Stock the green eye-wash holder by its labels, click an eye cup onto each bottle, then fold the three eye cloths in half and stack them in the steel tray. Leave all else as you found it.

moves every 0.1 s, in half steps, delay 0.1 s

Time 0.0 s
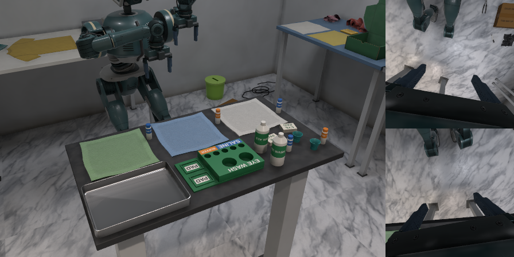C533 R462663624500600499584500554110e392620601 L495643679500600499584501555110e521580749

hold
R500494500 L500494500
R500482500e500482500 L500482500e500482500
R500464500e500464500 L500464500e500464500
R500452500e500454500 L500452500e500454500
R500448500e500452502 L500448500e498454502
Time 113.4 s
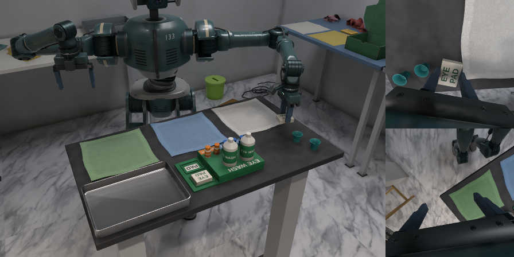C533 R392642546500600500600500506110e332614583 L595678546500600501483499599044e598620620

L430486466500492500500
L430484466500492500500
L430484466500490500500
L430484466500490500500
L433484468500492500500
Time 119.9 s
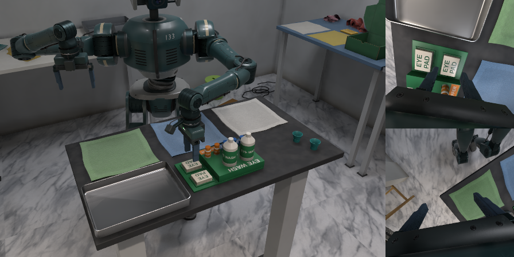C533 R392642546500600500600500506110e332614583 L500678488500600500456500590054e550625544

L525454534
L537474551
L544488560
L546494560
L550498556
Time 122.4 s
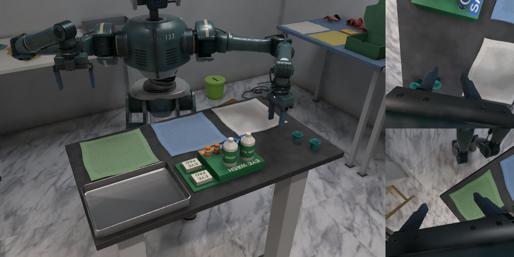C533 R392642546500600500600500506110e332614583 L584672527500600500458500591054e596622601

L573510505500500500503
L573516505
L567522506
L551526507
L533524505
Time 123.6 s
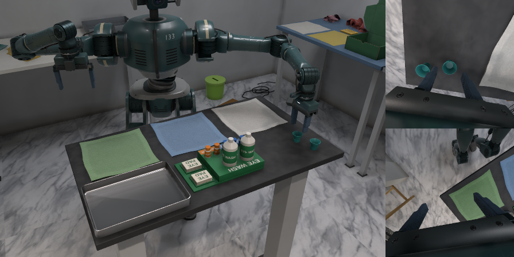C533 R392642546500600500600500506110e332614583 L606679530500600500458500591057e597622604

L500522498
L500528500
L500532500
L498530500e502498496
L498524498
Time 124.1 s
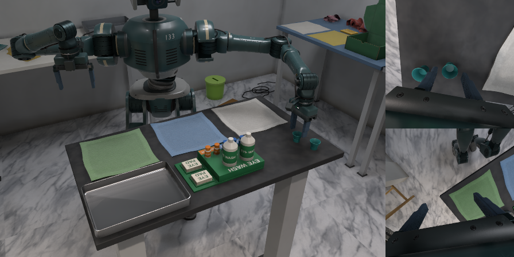C533 R392642546500600500600500506110e332614583 L606685529500600500458500591057e597623603

L500516498
hold
L500504500
L500500500
hold
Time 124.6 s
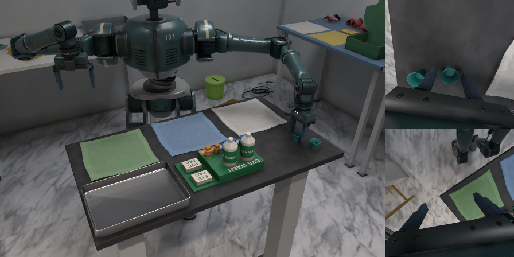C533 R392642546500600500600500506110e332614583 L606690529500600500458500591057e597623603

hold
L500500500500500500492
hold
hold
L500500500500500500492
hold
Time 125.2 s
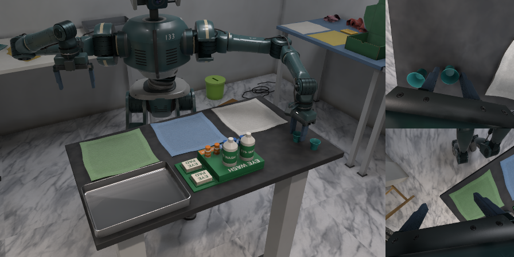C533 R392642546500600500600500506110e332614583 L606690529500600500458500591045e597623603

L500500500500500500492
hold
hold
L500500500500500500492
hold
L500500500500500500492
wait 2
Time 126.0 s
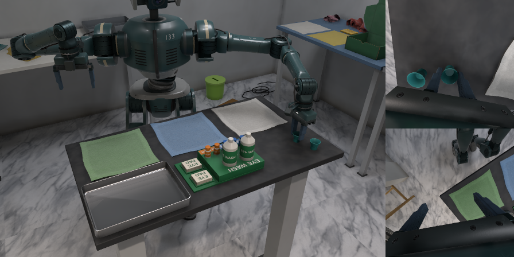C533 R392642546500600500600500506110e332614583 L606690529500600500458500591036e597623603

L500484500
L500466500
L498444498
L494432497
L483432488
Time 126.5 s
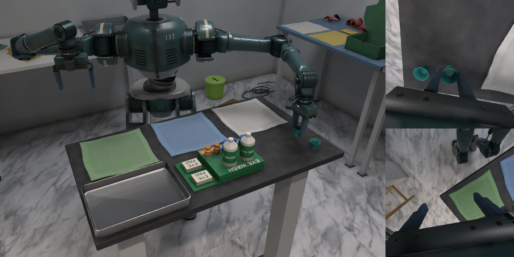C533 R392642546500600500600500506110e332614583 L605679529500600499458501591036e597622604

L468440479
L455448472
L449454469
L447458467
L444458465
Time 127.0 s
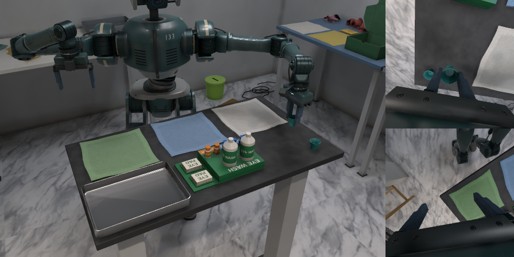C533 R392642546500600500600500506110e332614583 L595666522500600500458500591036e596620598

L446458465
L447458467
L447458467e484484457
L445460467e482482456
L444466465e477480452
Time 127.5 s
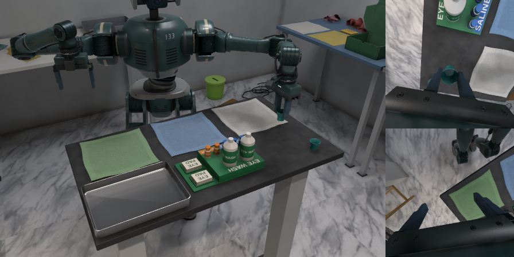C533 R392642546500600500600500506110e332614583 L580654513500600500458500591036e592618586

L442472463e475486452
L438482462
L436492462
L436500462
L436500460
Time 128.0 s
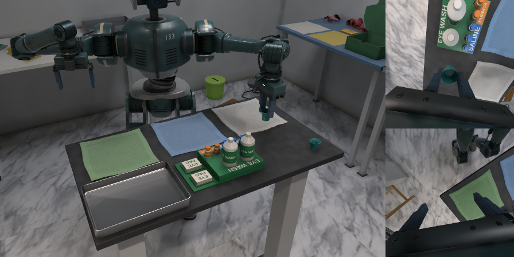C533 R392642546500600500600500506110e332614583 L563649503500600500458500591036e585614573

L436500460
L436500460
L434500460
L434500462
L436500462
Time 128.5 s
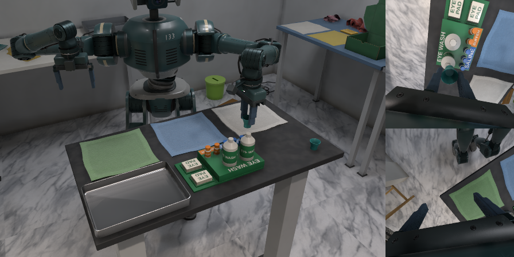C533 R392642546500600500600500506110e332614583 L546649492499600501458499591036e575613560

L440504464
L453516472
L470524485
L487518495
hold
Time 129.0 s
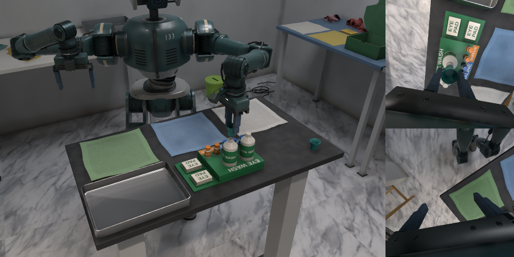C533 R392642546500600500600500506110e332614583 L533653485500600500458499591036e564614552

hold
hold
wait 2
L500504500
L500506502
L500508502
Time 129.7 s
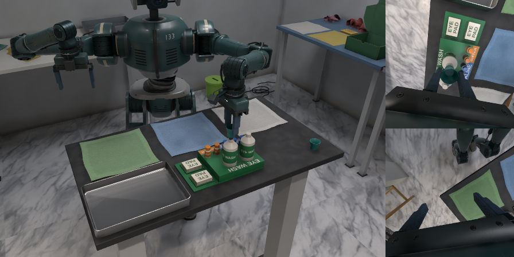C533 R392642546500600500600500506110e332614583 L533653485499600500458500591038e564614552

L500508500
L500508500
L500506500
L500506500
L500506500
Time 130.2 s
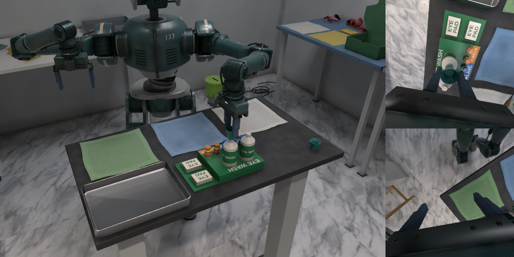C533 R392642546500600500600500506110e332614583 L533655486499600500458500591038e565615552

L500506500
L500506500
L500508500
L500508500
L500508500
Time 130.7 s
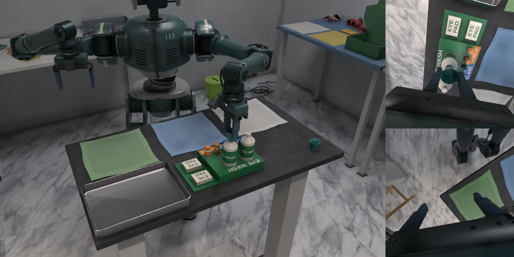C533 R392642546500600500600500506110e332614583 L533657486499600500458500591038e565616552

L500508500
L500506500
L500506500
L500506500
L500510500
L500500500
hold
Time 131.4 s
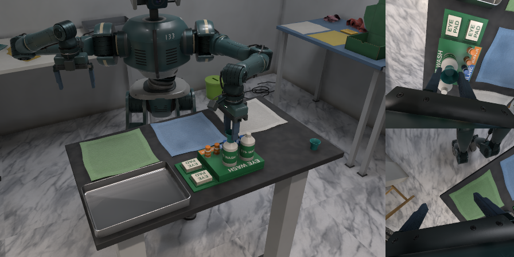C533 R392642546500600500600500506110e332614583 L533659486499600500458500591038e565617552

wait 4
L500502500
L502506500
L502512500
L500514500
L500516500
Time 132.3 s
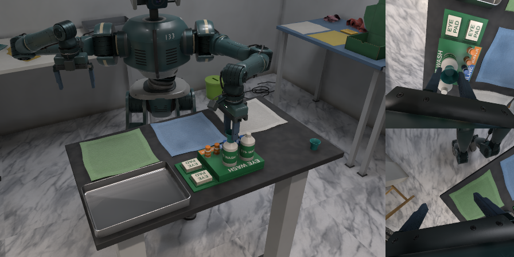C533 R392642547500600500600500506110e332614583 L533659486499600500458500591038e565617552

L502518500
L502520500
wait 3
L500520500
hold
hold
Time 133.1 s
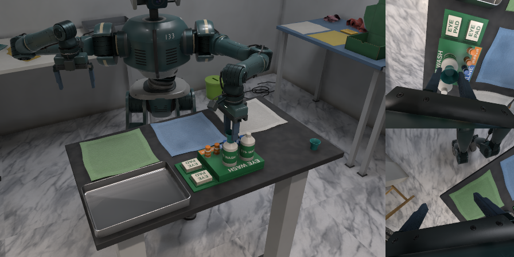C533 R392642547500600500600500506110e332614583 L533659485499600500458500591038e565617552

L502520500
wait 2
L502508500
L502512500
L500510500
L500508500
L502504500
L502502500
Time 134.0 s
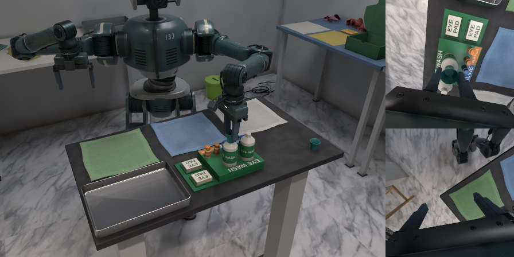C533 R392642546500600500600500506110e332614583 L533659485499600500458500591038e565617552

hold
L500500500
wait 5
L502498500
L502494500
L500492500
L498492500
L498494500
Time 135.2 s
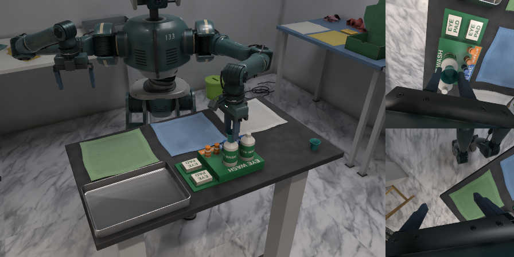C533 R392642546500600500600500506110e332614583 L533658485499600500458499591038e565617552

L500496500
hold
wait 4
L500502500
L500504500
L500506500
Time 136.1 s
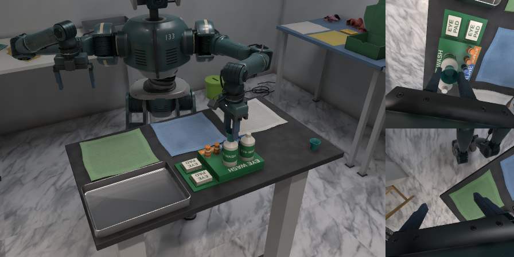C533 R392642546500600500600500506110e332614583 L533658485499600500458500591038e565616552

L500506500
hold
hold
L500500500500500500518
hold
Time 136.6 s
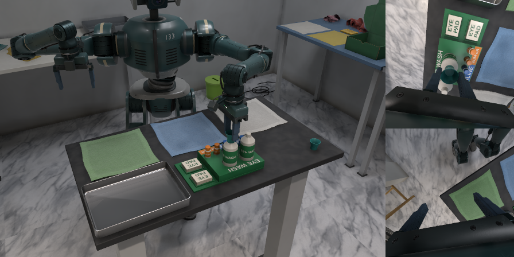C533 R392642546500600500600500506110e332614583 L533659485499600500458500591038e565617552

hold
hold
hold
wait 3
L500486502
L502468502
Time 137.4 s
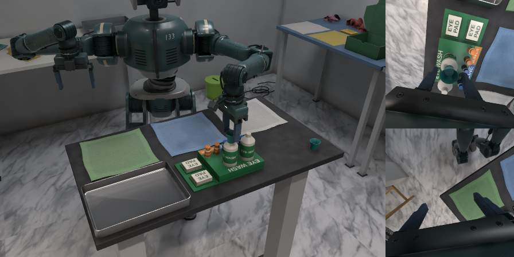C533 R392642546500600500600500506110e332614583 L533659485499600500458499591056e565617552

L515456507
L531458513
L550476519
L563494526
L569502528
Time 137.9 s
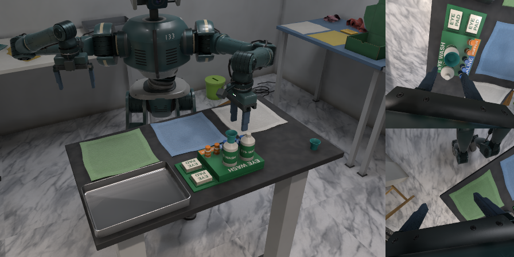C533 R392642546500600500600500506110e332614583 L541650489499600500458500591056e569613555

L569504528502500500500
L569504528
L569506530
L569508528
L569514526
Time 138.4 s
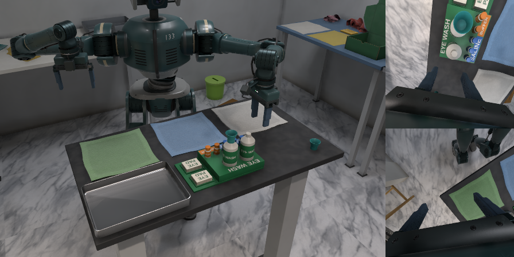C533 R392642546500600500600500506110e332614583 L560651497500600501458499591056e579615565

L567522524
L564526522
L564528522
L564530522
L564530520
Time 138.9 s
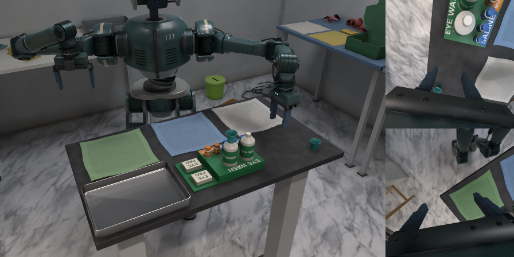C533 R392642546500600500600500506110e332614583 L578657503500600501458499591056e586617575

L566530520
L566530522
L564530522
L564530522
L566530522
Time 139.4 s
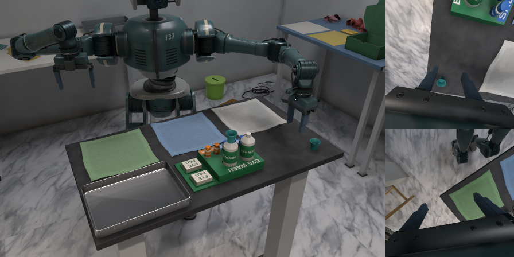C533 R392642546500600500600500506110e332614583 L596666509500600501458499591056e590620582

L566530520
L564532520
L562536520
L556538519
L544534514
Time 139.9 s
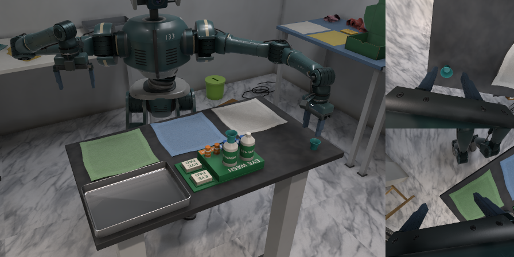C533 R392642546500600500600500506110e332614583 L614675514500600501458499591056e592622586

L529528509
L515516505
hold
hold
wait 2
L500506500
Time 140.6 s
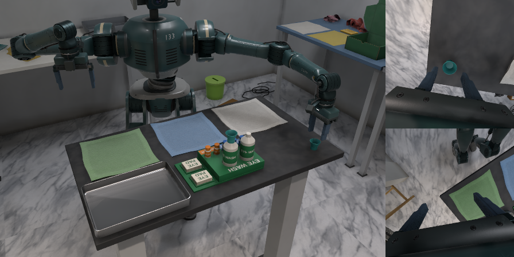C533 R392642546500600500600500506110e332614583 L619679516500600500458500591056e592624586

L500514500
L498524498
L498528498
L498530498
L500530500
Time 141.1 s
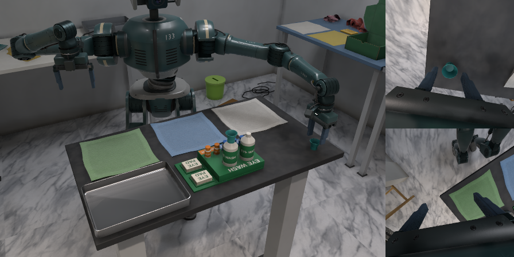C533 R392642546500600500600500506110e332614583 L619686516500600501458500591056e592626586

L500526498498500500500
L500518500
L498508500
L500502500
hold
